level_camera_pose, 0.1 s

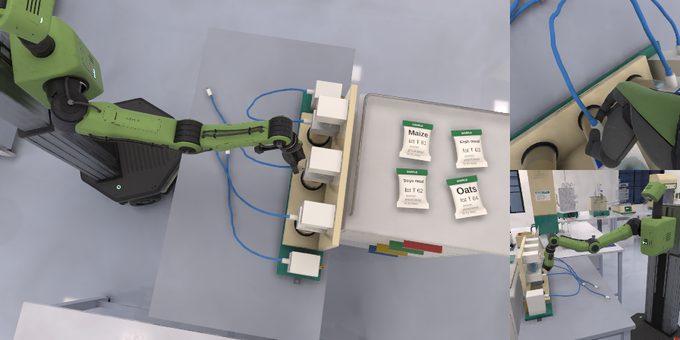R 128 1368 313, 37 61 -70, 7 73 68, 3, tips 17 34 106, 18 59 107, 6 45 62, -10 43 56. Base. Camera 1533, -1 97 22, 100 1 0
R532842328537561430507573568003t500500500i500500500m500500500r500500500 B500500500

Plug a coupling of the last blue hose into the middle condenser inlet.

R534842328538560430507574567000t500509497i502489493r500501499
